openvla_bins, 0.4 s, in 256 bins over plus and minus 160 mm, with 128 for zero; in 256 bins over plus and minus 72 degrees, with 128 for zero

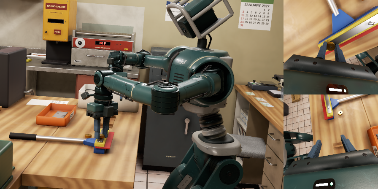R -127 11 1992, -6 86 -51, -100 -7 0, 64. L -148 147 1680, -7 98 18, 72 -8 69, 26. Base. Camera 518, 7 -98 -18

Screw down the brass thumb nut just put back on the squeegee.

128 128 128 128 128 128 148 128 128 128 122 215 144 38 128 128 128
